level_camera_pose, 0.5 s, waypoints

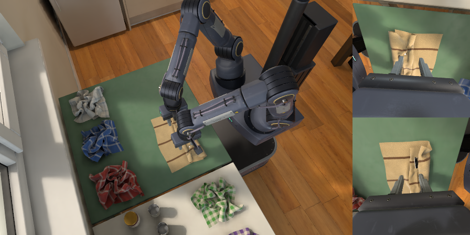R -35 988 519, 2 100 -5, 91 0 41, 41. L 11 990 406, -1 100 4, -92 0 -40, 41. Base. Camera 1867, -3 88 48, 100 3 0
R491747380502600495591500541041 L503747351499600504408500460041 B500500500

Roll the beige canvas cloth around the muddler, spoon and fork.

R474754381500600500592500540035 L490754343500600500409500460034
